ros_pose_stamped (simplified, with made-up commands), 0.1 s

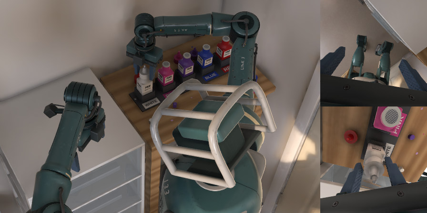R 416 -385 116, -1 -1 -100, -100 4 1, 46. L 348 58 274, 0 0 -100, 0 -100 0, 110. Base. Camera -120 653 1336, 27 -59 -77, -89 -45 3
right_pose: {position: {x: 0.4156, y: -0.3855, z: 0.1164}, orientation: {x: 0.694, y: -0.720, z: 0.001, w: 0.005}}
right_gripper: {position: 0.0457}
left_pose: {position: {x: 0.3475, y: 0.0576, z: 0.2743}, orientation: {x: -1.000, y: 0.000, z: 0.000, w: 0.000}}
left_gripper: {position: 0.1100}
base: {forward: 0.0000, left: 0.0000, turn_left: 0.000}

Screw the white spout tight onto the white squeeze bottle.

right_pose: {position: {x: 0.4158, y: -0.3845, z: 0.1174}, orientation: {x: 0.694, y: -0.720, z: 0.000, w: 0.004}}
right_gripper: {position: 0.0247}
left_pose: {position: {x: 0.3476, y: 0.0579, z: 0.2741}, orientation: {x: -1.000, y: 0.000, z: 0.000, w: 0.000}}
base: {forward: -0.0002, left: 0.0001, turn_left: 0.000}
